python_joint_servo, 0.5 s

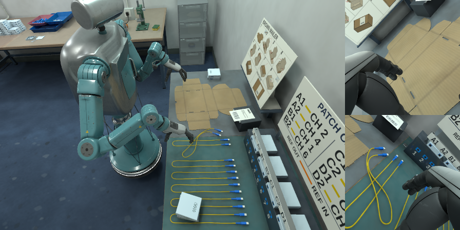R joints 0 49 12 129 42 -81 22, 421 -374 903, 0 0 -100, 100 0 0, 96, tips 15 -12 123, 21 106 124, 4 106 125. L joints 22 -7 -35 132 -21 -115 22, 405 63 933, 0 0 -100, -100 0 0, 96, tips 15 12 123, 21 -106 124, 4 -106 125. Torso joints 292. Base. Camera 456 -878 1621, -7 68 -73, 100 2 -7
right.servo_j([0.002, 0.850, 0.207, 2.248, 0.741, -1.413, 0.378])
right.gripper.move(0.096)
right.move_thumb(0.015, -0.012, 0.123)
right.move_index(0.021, 0.106, 0.124)
right.move_middle(0.004, 0.106, 0.125)
left.servo_j([0.386, -0.128, -0.612, 2.301, -0.358, -2.011, 0.384])
left.gripper.move(0.096)
left.move_thumb(0.015, 0.012, 0.123)
left.move_index(0.021, -0.106, 0.124)
left.move_middle(0.004, -0.106, 0.125)
torso.move(0.292)
base.move(0.000, 0.000, 0.000)

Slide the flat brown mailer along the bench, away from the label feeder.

right.servo_j([0.003, 0.850, 0.205, 2.247, 0.740, -1.414, 0.378])
left.servo_j([0.510, 0.065, -0.665, 2.232, -0.135, -1.913, 0.513])
